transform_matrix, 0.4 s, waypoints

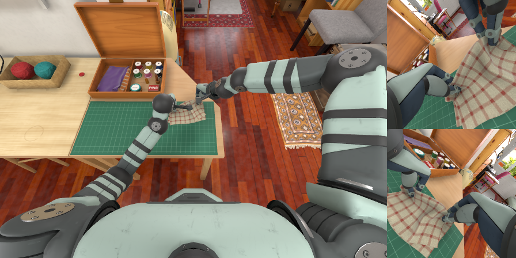R 552 -19 812, -7 26 -96, 95 32 2, 0, tips 12 31 106, 14 42 105, 6 42 108, -9 36 47. L 537 86 773, 3 -10 -99, -98 -17 -1, 0, tips 12 -32 106, 21 -38 104, 4 -41 107, -8 -36 47. Base. Head 0 62. Camera 119 0 1367, 47 0 -89, 0 -100 0
right matrix: -0.311 0.948 -0.067 0.552 0.912 0.318 0.259 -0.019 0.267 0.019 -0.964 0.812; gripper: 0.000; thumb: 0.012 0.031 0.106; index: 0.014 0.042 0.105; middle: 0.006 0.042 0.108; ring: -0.009 0.036 0.047
left matrix: 0.170 -0.985 0.033 0.537 -0.979 -0.173 -0.105 0.086 0.109 -0.014 -0.994 0.773; gripper: 0.000; thumb: 0.012 -0.032 0.106; index: 0.021 -0.038 0.104; middle: 0.004 -0.041 0.107; ring: -0.008 -0.036 0.047
base: 0.000 0.000 0.000
head: -0.001 1.084

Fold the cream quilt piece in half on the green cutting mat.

right matrix: -0.369 0.925 -0.086 0.554 0.886 0.378 0.269 -0.020 0.282 0.023 -0.959 0.830; thumb: 0.015 0.059 0.096; index: 0.016 0.030 0.101; middle: 0.003 0.028 0.099
left matrix: 0.204 -0.975 0.091 0.535 -0.968 -0.215 -0.126 0.089 0.142 -0.063 -0.988 0.801; thumb: 0.015 -0.056 0.096; index: 0.016 -0.030 0.100; middle: 0.004 -0.029 0.099
